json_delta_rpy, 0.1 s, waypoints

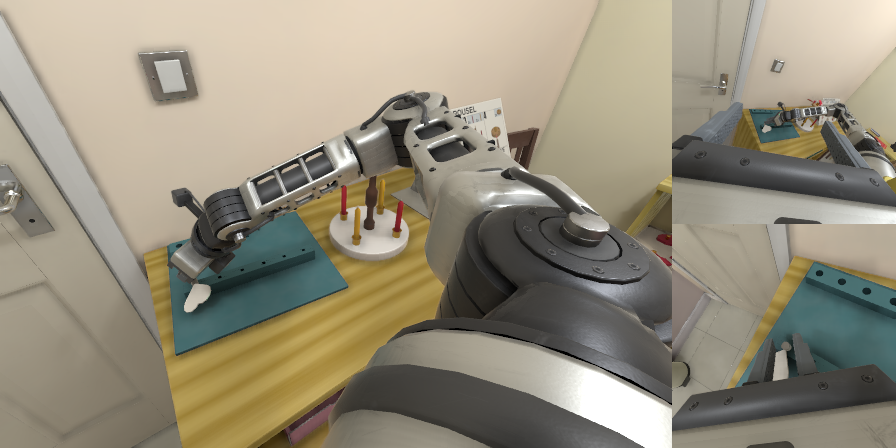R 532 -263 84, 63 12 -77, 19 -98 0, 26. L 345 166 499, 45 -88 -17, -86 -48 20, 110. Base. Head -58 37. Camera 87 -74 487, 43 -68 -60, -84 -54 0

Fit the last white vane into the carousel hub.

{"right": {"position": {"x": 5.6, "y": 2.1, "z": -15.7}, "rotation": {"roll": 0.0, "pitch": -0.1, "yaw": -0.1}}, "left": {"position": {"x": 0.2, "y": -0.5, "z": -0.3}}, "base": {"forward": -0.1, "left": -0.1, "turn_left": 0.0}, "head": {"pan": 1.0, "tilt": -0.2}}
